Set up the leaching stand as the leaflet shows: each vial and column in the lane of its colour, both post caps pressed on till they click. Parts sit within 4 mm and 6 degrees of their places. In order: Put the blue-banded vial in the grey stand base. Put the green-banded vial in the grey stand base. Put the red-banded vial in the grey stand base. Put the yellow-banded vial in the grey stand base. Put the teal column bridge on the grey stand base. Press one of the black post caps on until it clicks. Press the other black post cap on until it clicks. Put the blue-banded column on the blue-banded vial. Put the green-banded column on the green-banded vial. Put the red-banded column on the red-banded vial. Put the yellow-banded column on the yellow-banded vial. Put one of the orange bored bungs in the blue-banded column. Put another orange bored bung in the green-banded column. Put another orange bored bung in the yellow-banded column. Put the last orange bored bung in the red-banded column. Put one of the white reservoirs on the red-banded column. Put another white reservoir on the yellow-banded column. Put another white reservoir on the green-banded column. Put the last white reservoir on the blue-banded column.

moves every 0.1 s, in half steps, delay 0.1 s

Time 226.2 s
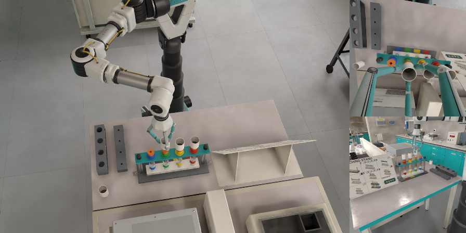C557 R497843438504600498597496475034t500479699i522513700m479514699e419771493

hold
R501500502498500501500
R501504502
R503508503
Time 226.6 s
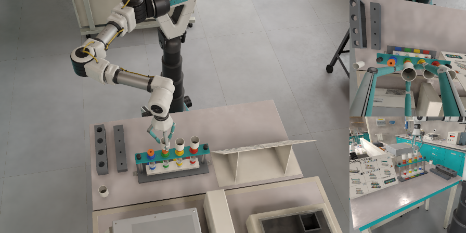C557 R497843438504600498597496475034t500479699i521513699m479513699e420772493

R501510504
R501510504
R501510504
R500510503
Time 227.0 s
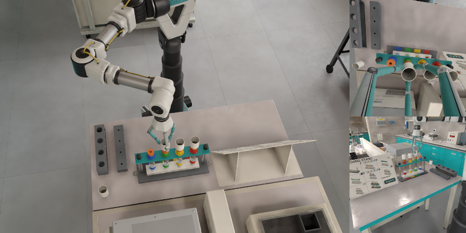C557 R497845438503600497597496475034t500479699i521513699m479513699e420772493

R500510503
R500510503
R503510503
R503510503
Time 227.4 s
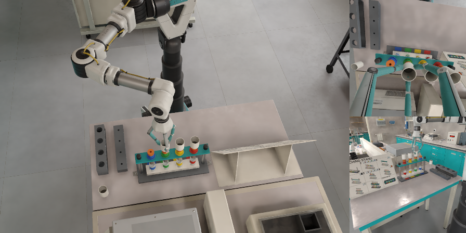C557 R497847438503600498597496475034t500479699i521513699m479513699e419773493

R503508503t500510497i482493495m516491495
hold
hold
R501500504
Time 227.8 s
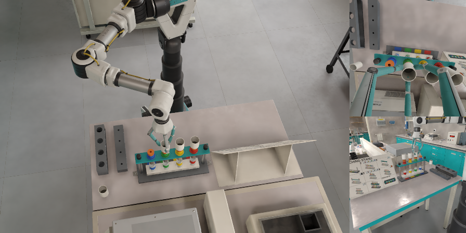C557 R497849438503600497597496475034t500479699i521513699m478513699e420774493

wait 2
Rt500505499i491496498m509496498
Rt500499500i500500501m501500500
Ri501500500m499500500
Rt500498500i501501500m499501500
Rt500498500i502501500m499501500
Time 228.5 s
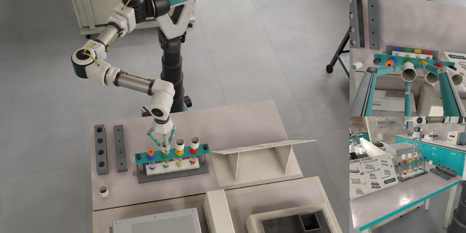C557 R497849438503600497597496475038t500478699i522514700m476514699e420774493

Rt500497500i502501500m498501500
Rt500490500i507503500m493504500
Ri505502500m494503500
Rm497501500
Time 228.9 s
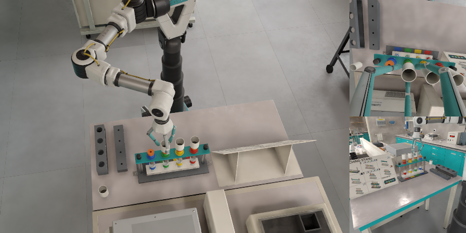C557 R497849438503600498597496475053t500468699i528517700m471517699e420774493

hold
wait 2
R500472503
R498446501t500499500i501500500
R486416496
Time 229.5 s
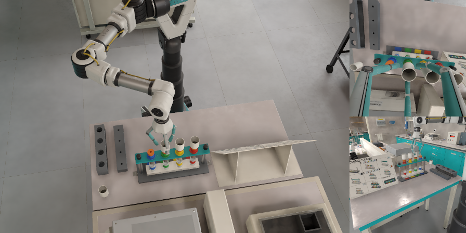C557 R497846438504600497597496475054t500467699i528517700m471517699e419773493

R468406488e487470509
R438442474e478478514
R411494461501500502500
R393542452
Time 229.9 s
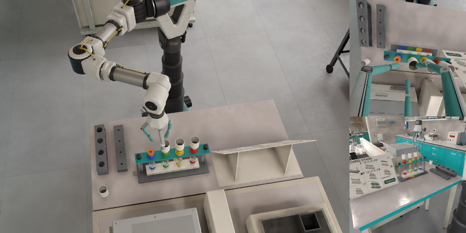C557 R489836434503600498597496475055t500466699i529517700m471517699e416769495

R389560448
R388570449500500503500
R389572450500500503500
R387572452e481522511
